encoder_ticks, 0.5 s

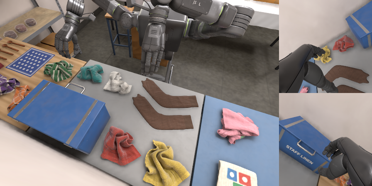R joints 36 120 -11 123 86 -42 43, 454 -407 1062, 33 -4 -94, 94 -6 34, 36, tips 15 22 125, 21 72 126, 4 73 125, -12 73 122, -28 74 109. L joints 135 16 -83 87 89 -96 71, 493 -3 1141, 0 0 -100, -100 0 0, 96, tips 15 12 123, 21 -106 124, 4 -106 125, -13 -107 122, -28 -104 102. Torso joints 182. Base. Camera 886 63 1514, -53 -14 -84, -25 97 0
2456,3408,1919,3447,3031,1570,2532,36,15,22,125,21,72,126,4,73,125,-12,73,122,-28,74,109,3587,2227,1100,3042,3056,952,2861,96,15,12,123,21,-106,124,4,-106,125,-13,-107,122,-28,-104,102,182,0,0,2048

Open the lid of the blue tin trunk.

2400,3279,1941,3565,2595,1513,2864,32,15,23,124,21,70,126,4,71,125,-12,71,122,-27,72,109,3587,2227,1100,3042,3056,952,2862,96,15,12,123,21,-106,124,4,-106,125,-13,-107,122,-28,-104,102,182,0,0,2048
